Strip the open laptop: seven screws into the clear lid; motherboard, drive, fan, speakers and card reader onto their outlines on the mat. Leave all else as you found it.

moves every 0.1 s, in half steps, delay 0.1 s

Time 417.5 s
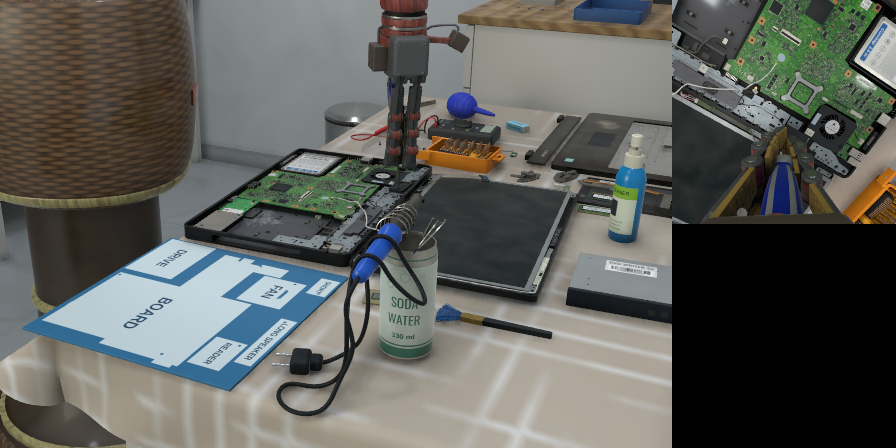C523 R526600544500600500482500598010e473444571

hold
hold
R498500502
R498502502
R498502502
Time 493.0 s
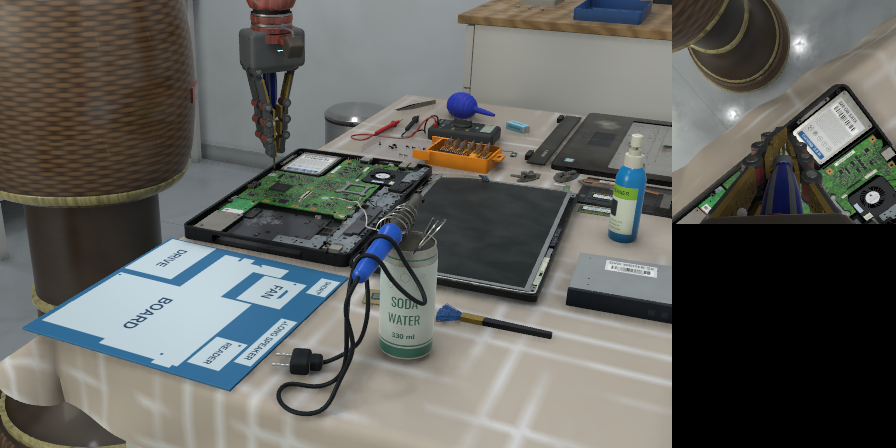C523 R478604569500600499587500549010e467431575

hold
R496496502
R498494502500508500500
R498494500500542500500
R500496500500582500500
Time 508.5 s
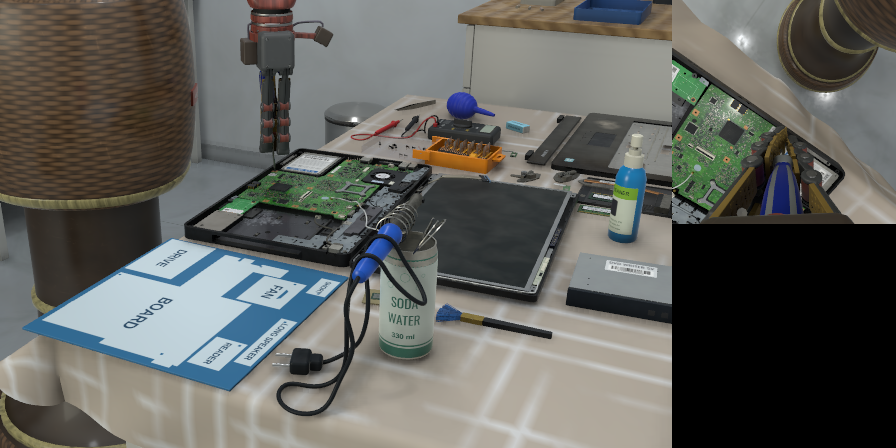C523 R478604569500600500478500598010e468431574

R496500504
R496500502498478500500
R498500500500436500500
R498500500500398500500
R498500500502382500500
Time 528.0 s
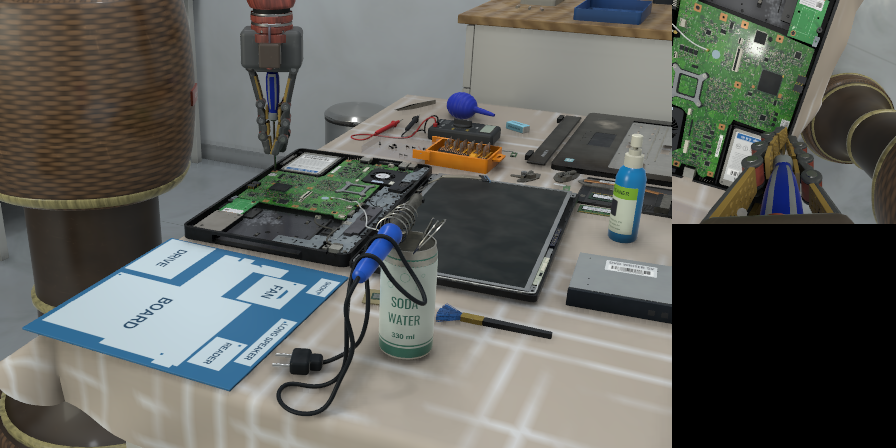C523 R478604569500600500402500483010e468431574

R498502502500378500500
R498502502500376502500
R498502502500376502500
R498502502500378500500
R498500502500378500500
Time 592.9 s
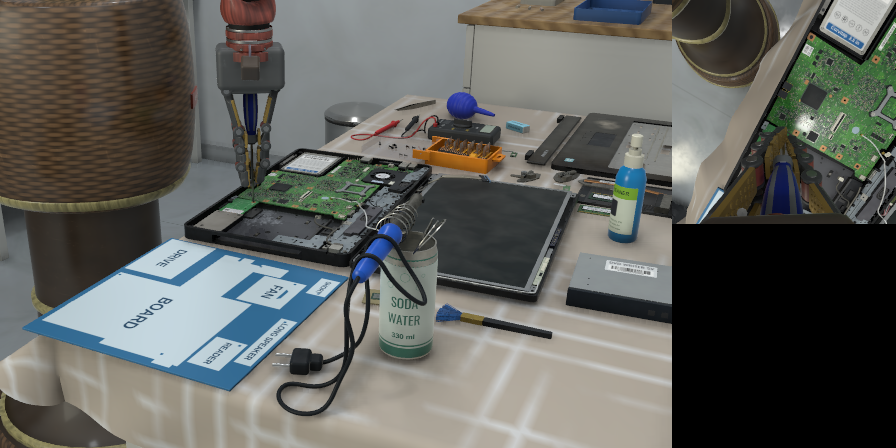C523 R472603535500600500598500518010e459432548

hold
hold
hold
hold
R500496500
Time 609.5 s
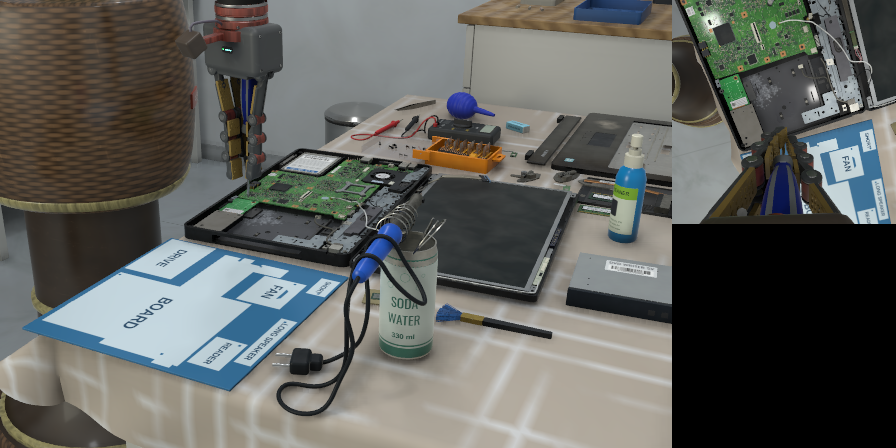C523 R474589498501600501565500424010e445428540

R504476386498600500500
R504476384498602500500
R504476386500600500500
R506478400498586500500
R504480420498570500500
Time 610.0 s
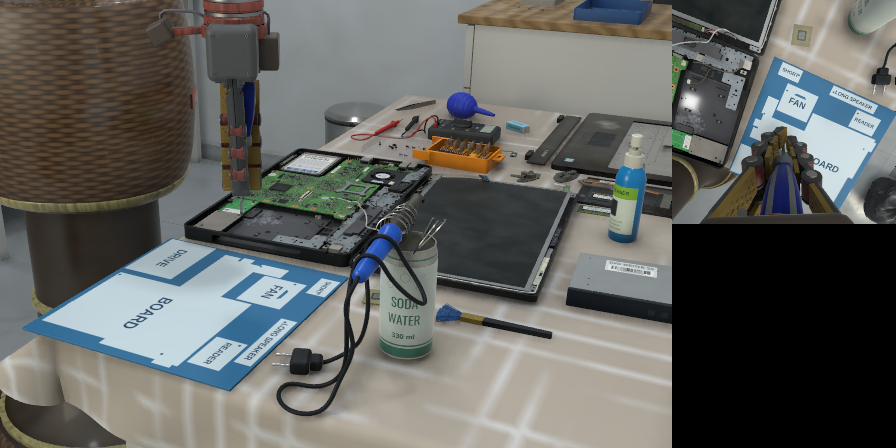C523 R475584470500600501486501401010e441436530

R501486450498548500500
R500490472498528500500
R499494490498512500500
hold
hold
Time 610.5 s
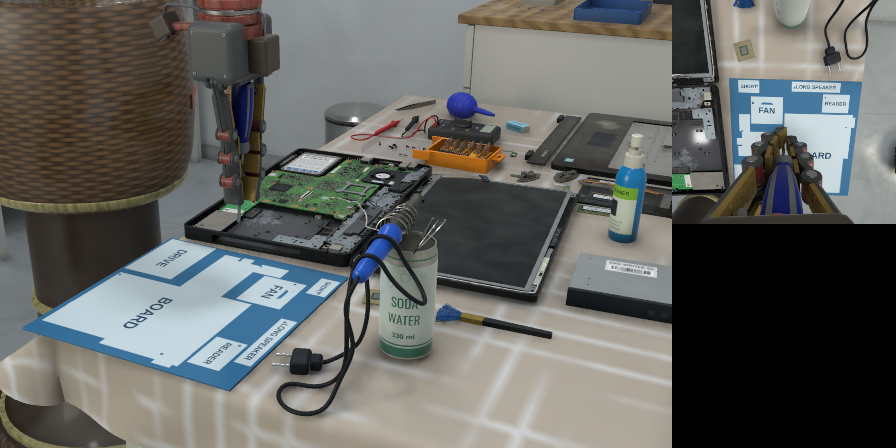C523 R475582462500600500462500407010e440438528

R500496502500500500510
R500496502500500500506
hold
hold
hold
hold
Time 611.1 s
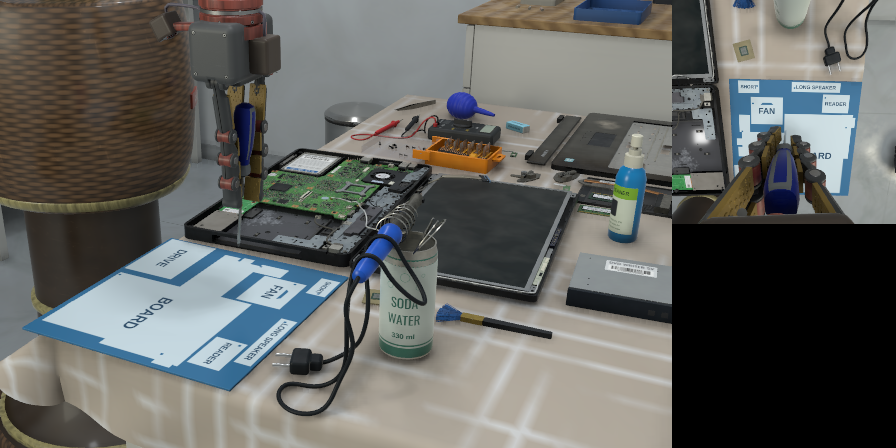C523 R475582462500600500462500407020e441439528

hold
hold
hold
hold
hold
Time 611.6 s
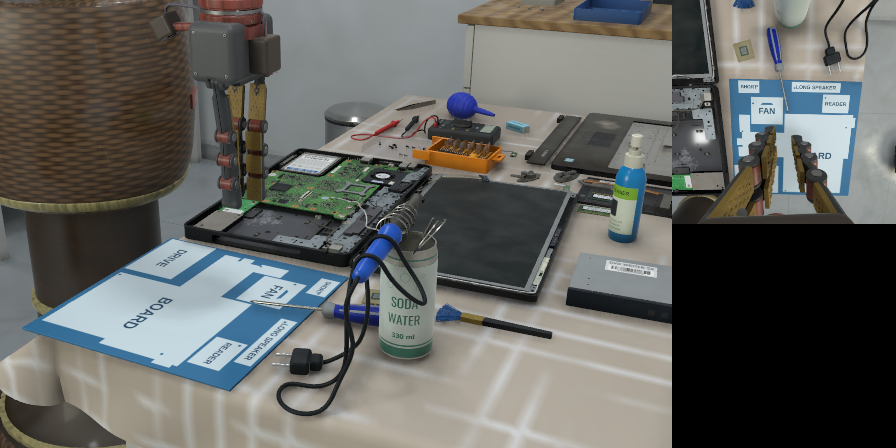C523 R475582462500600500462500407019e441439528

hold
hold
hold
R527508491498496496517
R559520483497490490500
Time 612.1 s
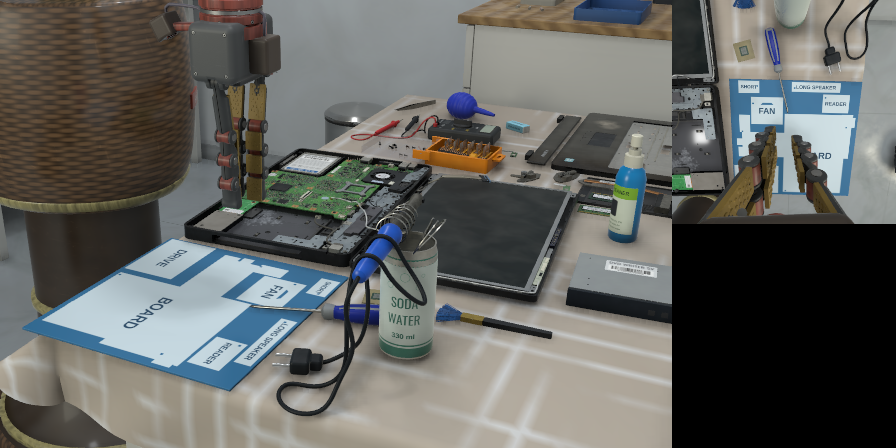C523 R475582462500600500462500407019e441439528

R590534475495486486500
R602540470495484482500
R604546470495484482500
R594548471495484484500
R565550482495490488500
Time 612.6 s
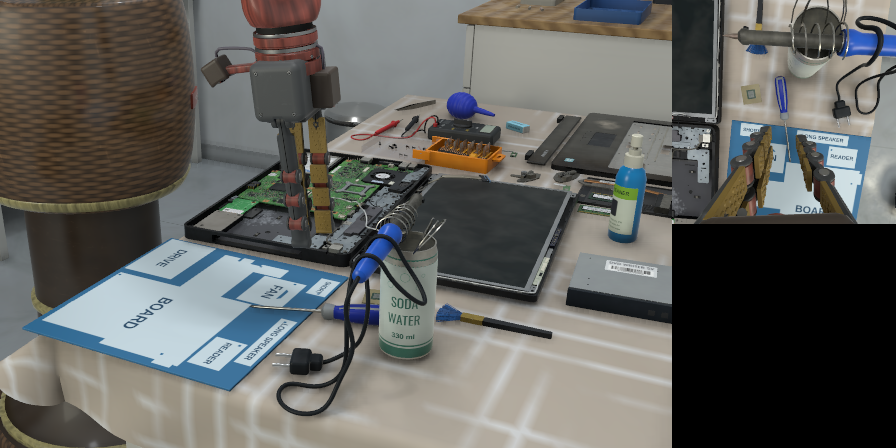C523 R496592455511599498473501404034e449452523

R533548492
R508530500
hold
hold
R498496502
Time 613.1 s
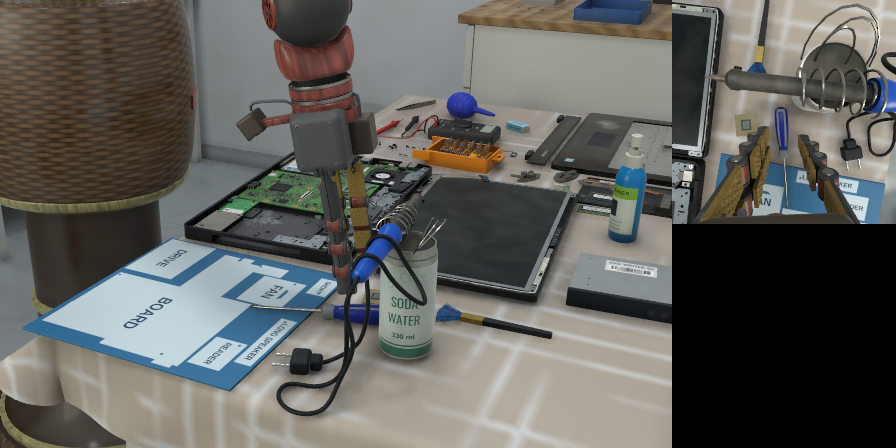C523 R505601452517599496477500403036e453462521

hold
R504508500
R510526503500498500500
R512538503
R510536503500498500500
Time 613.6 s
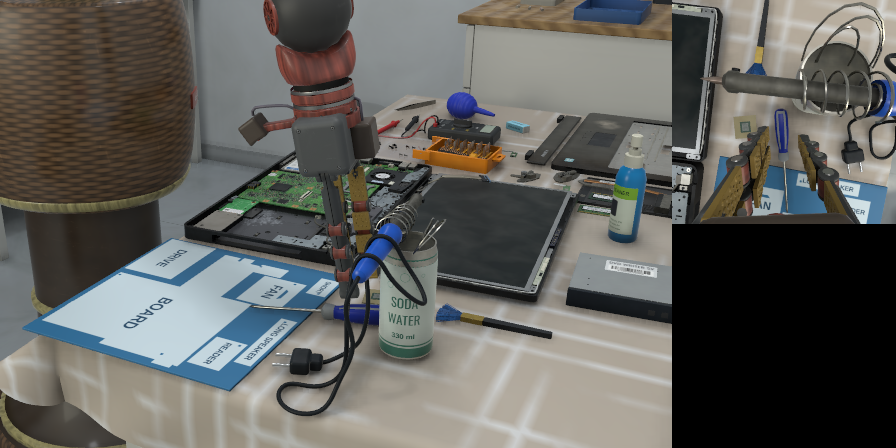C523 R507604452517599496478500403036e454464520

R506526500
R504522502
R502516502
hold
hold
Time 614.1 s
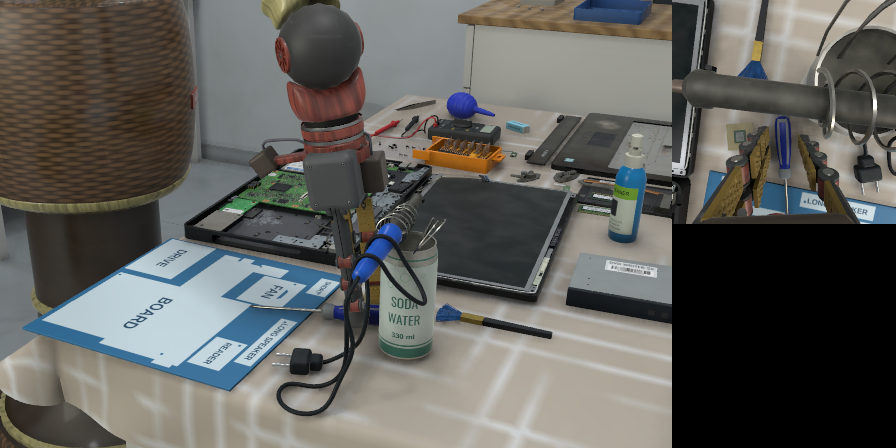C523 R509612452516599497478500402036e456471519

R498496502
hold
R498496502500500498478
hold
hold
R498496502
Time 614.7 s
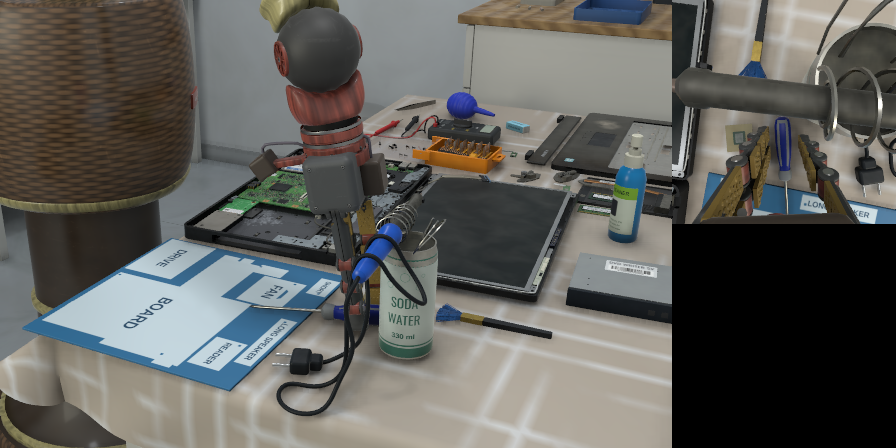C523 R509612452517598497478500402036e456471519

hold
hold
hold
hold
hold
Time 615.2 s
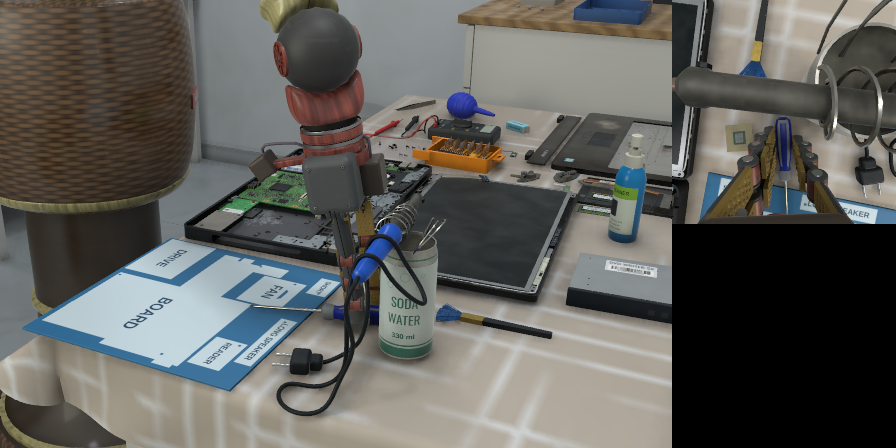C523 R509612452517598497478500402020e456472519

hold
hold
hold
R498494502
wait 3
R494480504
R490462503
R482450507
R473452511
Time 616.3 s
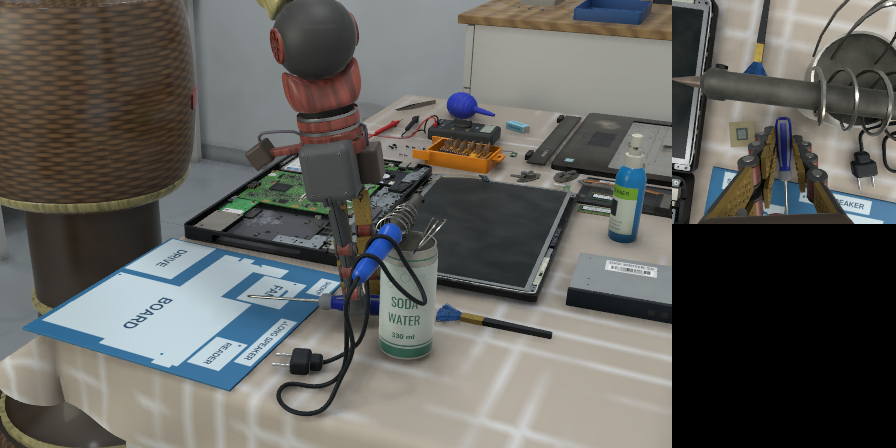C523 R508608452517598496478500402019e455468519

R469460512
R473468509
R482482507
hold
hold
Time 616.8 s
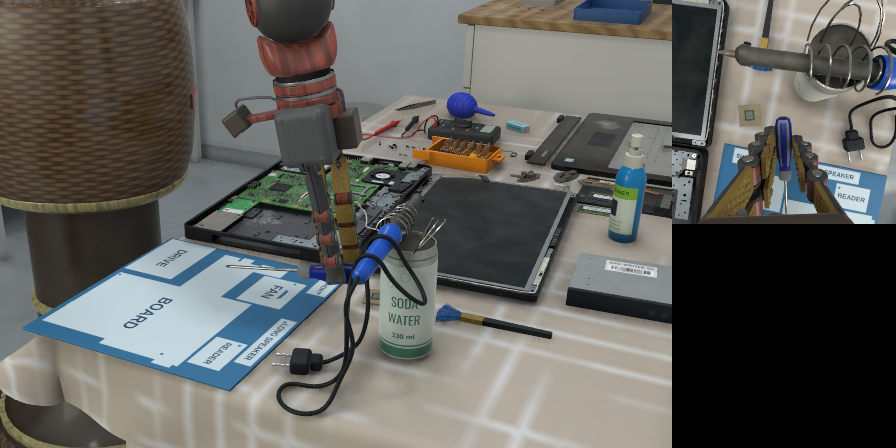C523 R502601454517598497478500402019e451459521

hold
hold
R484472531
R470448562
R461426592498498500500
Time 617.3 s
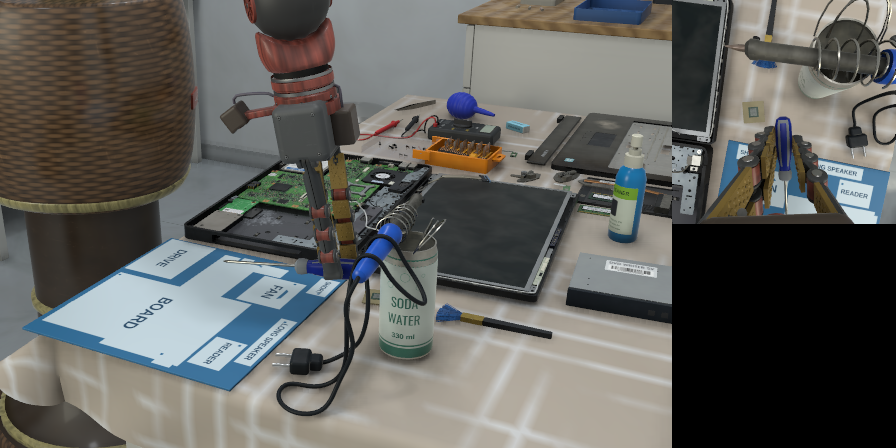C523 R500597459518598496478500402019e450452524

R458422606500494502500
R467428616502486502500
R481436623504478502500
R497450630504466502500
R511458633502456500500
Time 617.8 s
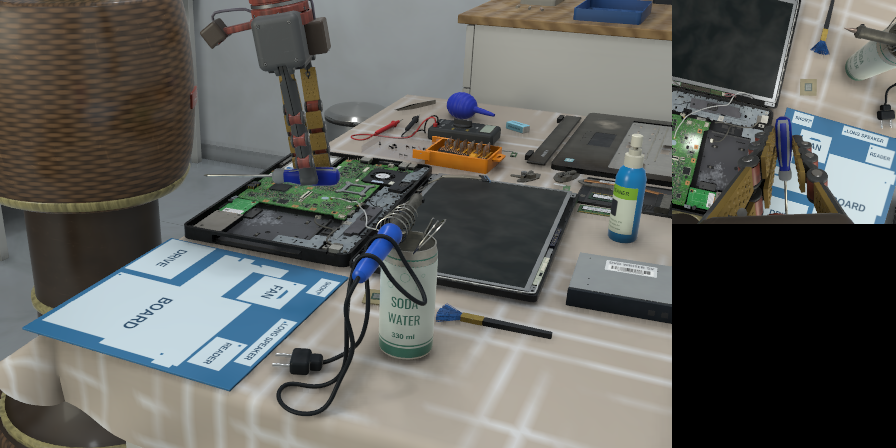C523 R494582485517598497489499401019e446432538

R525468636502448500500
R531472636502442500500
R533474636504440502500
R535474636504442500500
R535474636502442500500
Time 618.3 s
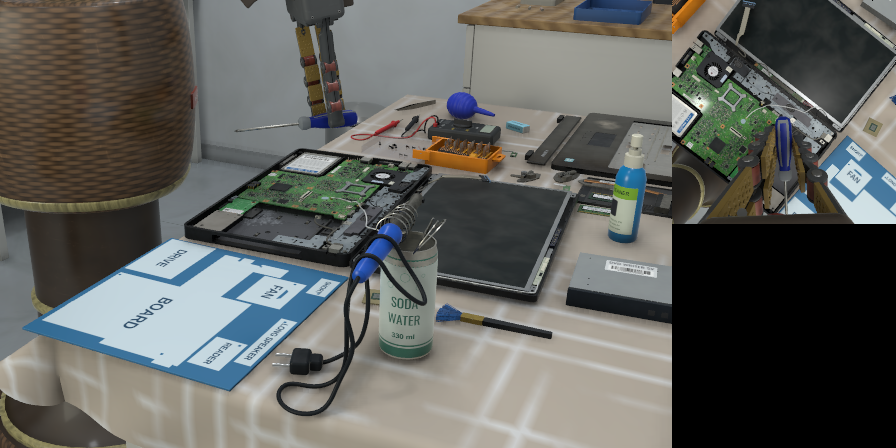C523 R502574522515599506540500408019e450419558

R533476636502442500500
R535474634502440500500
R535474636504440500500
R537474634504442498500
R537476634502442498500
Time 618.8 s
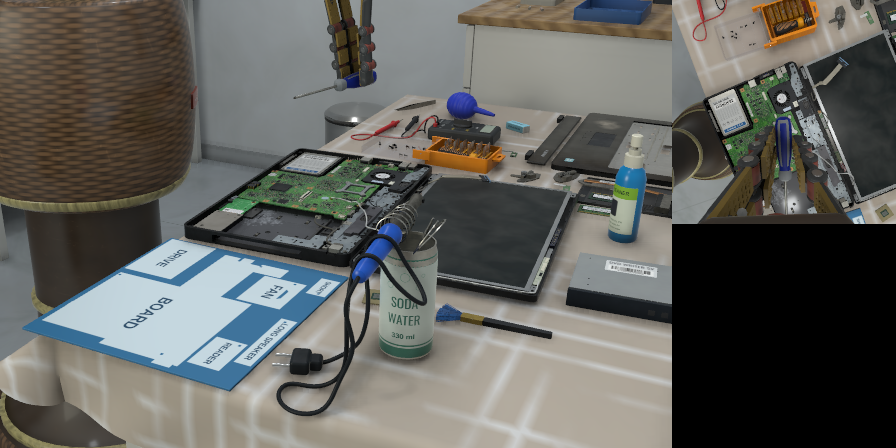C523 R512569556510599513579500439019e455413576

R539476634502442500500
R543476635502442500500
R547476633504444500500
R547478631504444500500
R549478631502444500500
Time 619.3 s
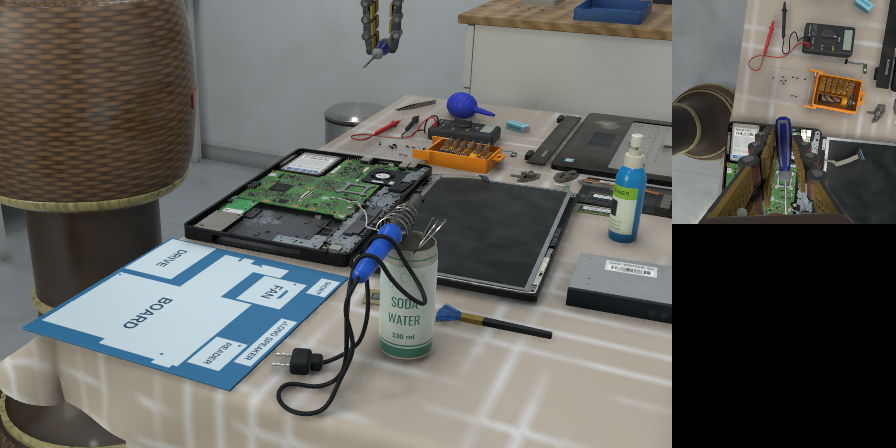C523 R523564589502599516599501483019e460412593

R553478629502444498500
R555478629502446498500
R557480627504446500500
R559480625504446500500
R561480624502446498500
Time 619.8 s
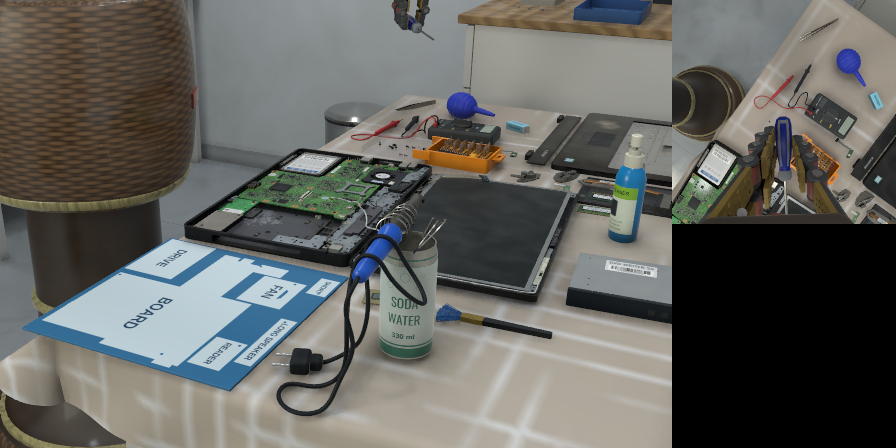C523 R538559620494599516595501530019e468416610

R559480623502446498500
R559480625502448500500
R559480623502448500500
R559482621502448498500
R559482621504448498500
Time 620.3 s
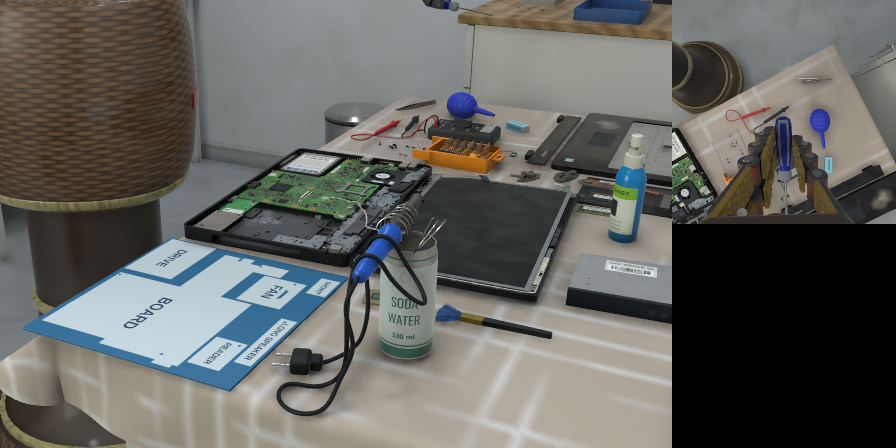C523 R552555649487599512575502567019e476424623

R557480619504448498500
R552482609502452500500
R543484593502460498500
R529488564502472498500
R516490535502484498500
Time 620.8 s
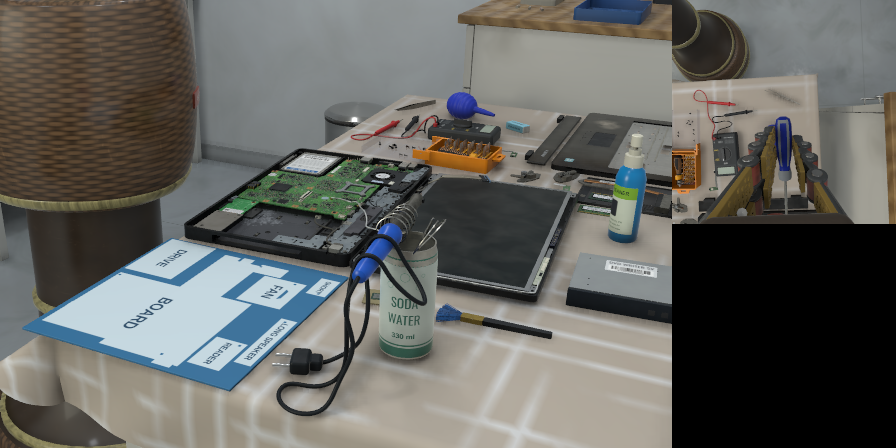C523 R567552678483598506540501592019e486441641

R505492512
hold
hold
hold
hold
hold
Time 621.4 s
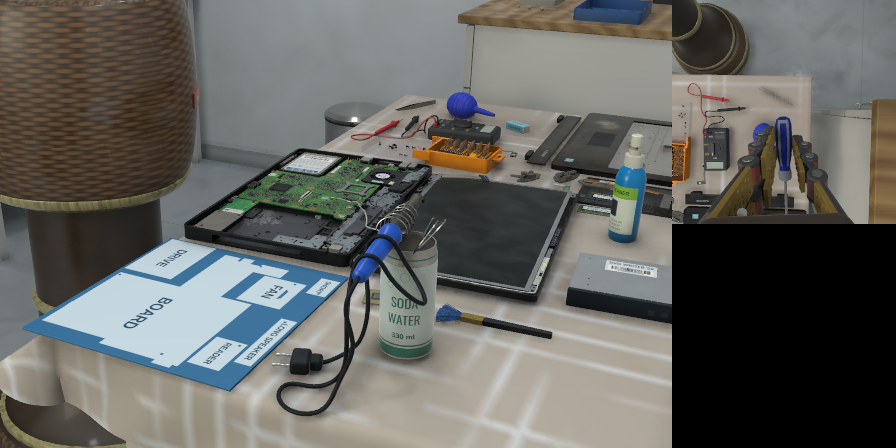C523 R568551679484598506538500593019e487443642

hold
R496496494
hold
hold
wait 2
R498502498
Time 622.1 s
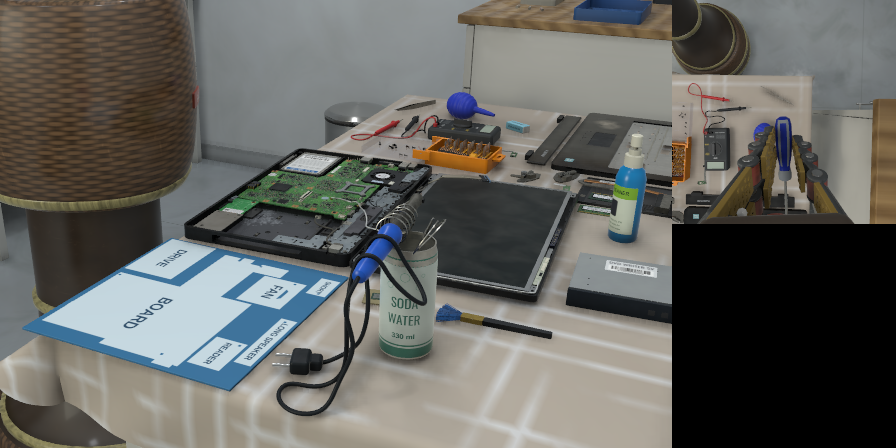C523 R568551679484598506538500592019e487443642

R498512496e512534503
R498526496e510548503
R496538498e510560503
R498546498e510564505
R498552498e512568505
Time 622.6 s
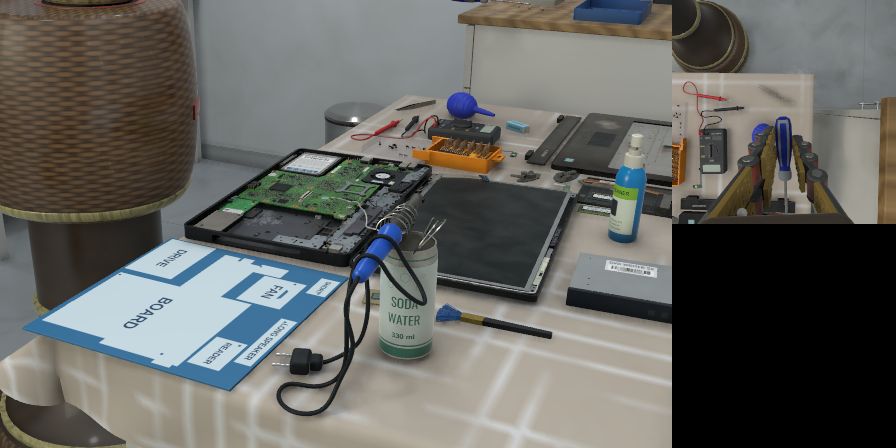C523 R568559679484598506538500592019e487451642

R498552498e512568505
R498544498e510564505
R496540498e508562502
R496542498e510562503
R496540498e510560505
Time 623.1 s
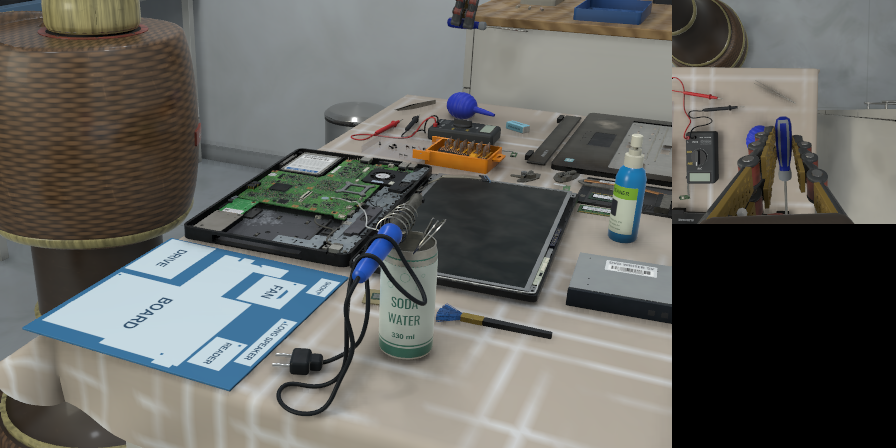C523 R568571679484598506538500592019e487461642

R498536498e510558505
R498536498e510558503
R498538498e510558503
R498538498e510558503
R498536498e510558503
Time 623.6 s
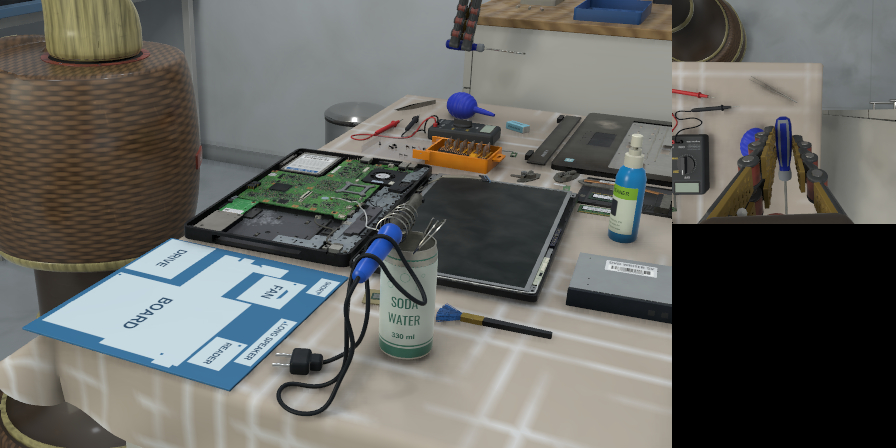C523 R568583679484598506538500592019e487474642

R498538498e510558503
R498536498e510556503
R498534498e510554503
R496526498e508552502
R496516498e506542502
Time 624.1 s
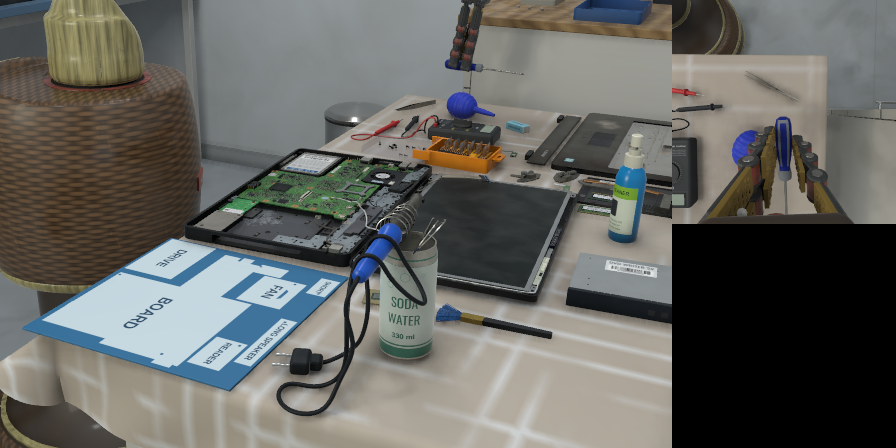C523 R568593679484598506538500592019e487484642

hold
hold
hold
hold
hold
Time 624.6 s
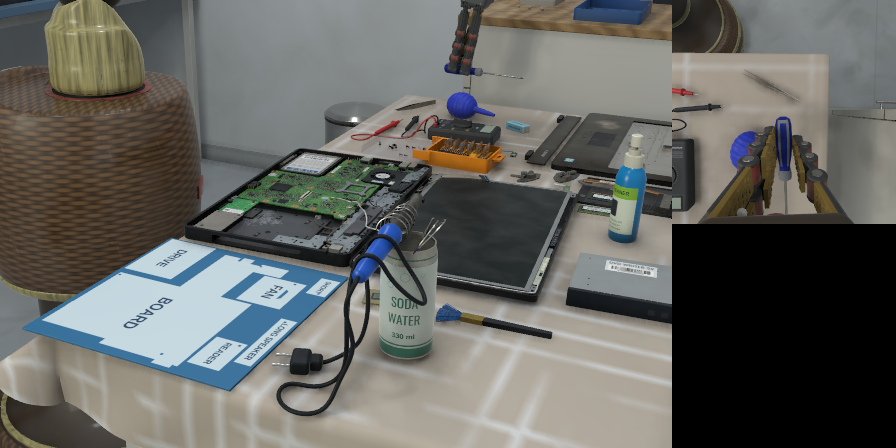C523 R568594679484598506538500592019e487485642

R510522497
R522546495
R524562493
R520556495
R510546497
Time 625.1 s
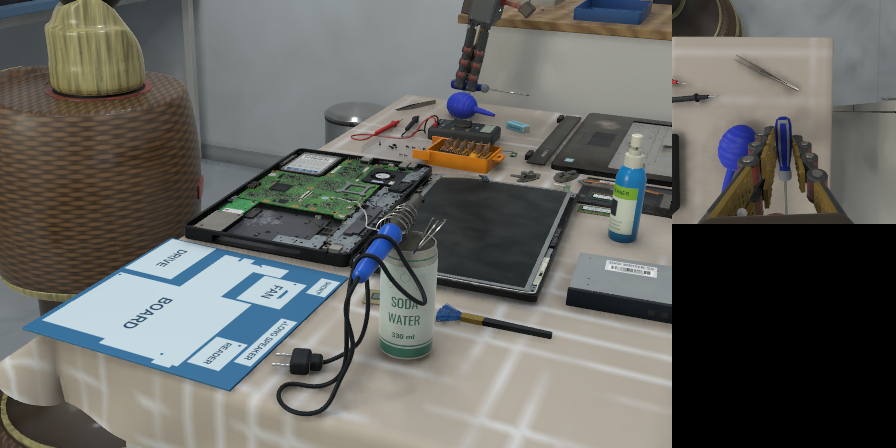C523 R573605678483598506538501592019e492495642

R502538498
R498528500
R496520500
R498510498
hold
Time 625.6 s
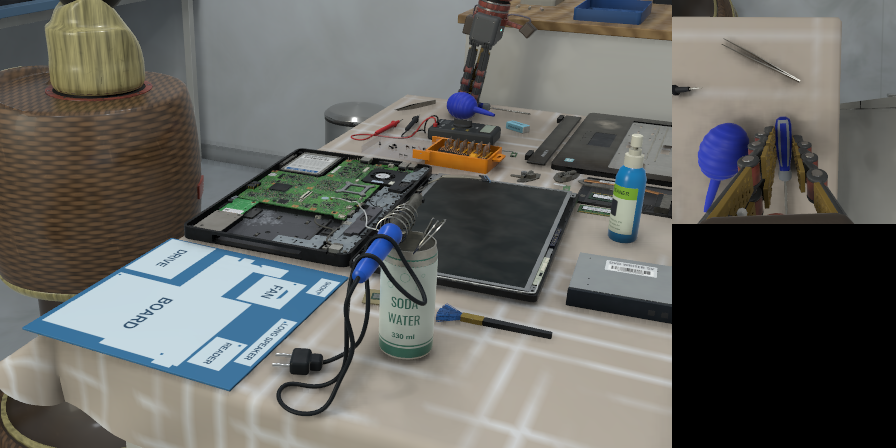C523 R573612678484598506538500592019e494499643

R498496498
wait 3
R498498498
hold
R498500498
hold
hold
R498498498500498500510
hold
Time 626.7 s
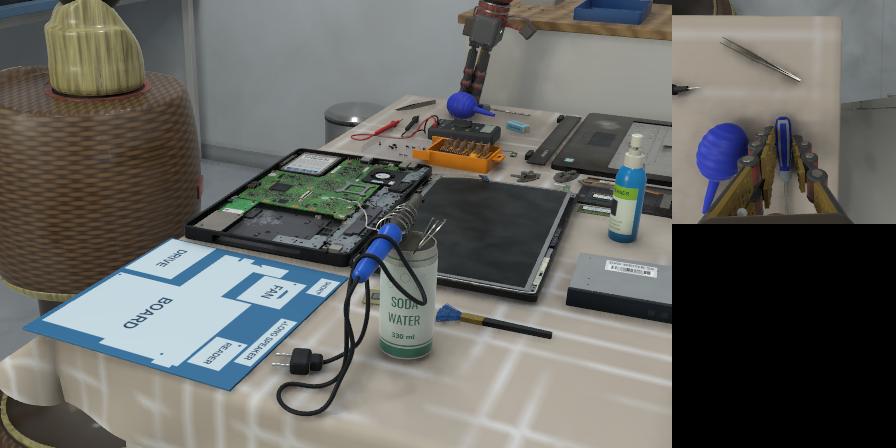C523 R573612678483598506538500593019e494499643

R498498498500500500500
hold
hold
hold
hold
hold
